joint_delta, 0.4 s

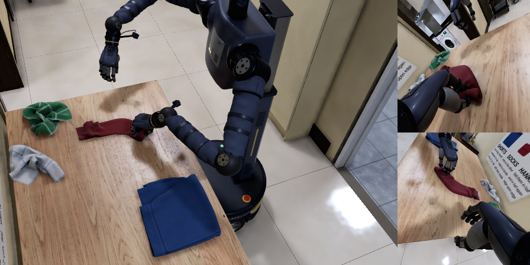R joints 66 64 -79 103 97 -50 -34, 501 -237 893, 0 0 -100, 43 90 0, 44, tips 15 17 124, 21 76 126, 4 76 125, -12 77 122, -27 79 109. L joints 39 47 -71 120 32 -47 28, 439 69 819, 11 -10 -99, -67 73 -15, 9, tips 14 -31 125, 21 -54 126, 4 -55 126, -12 -56 121, -28 -58 110. Torso joints 696. Base. Camera 628 1166 2046, -25 -62 -74, -95 31 6

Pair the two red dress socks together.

R500499500499500499500499t500500500i500500500m500500500r500499500l500500500 L503496499494504499497491t501491498i500509498m500508499r500509500l501508499 B500500500
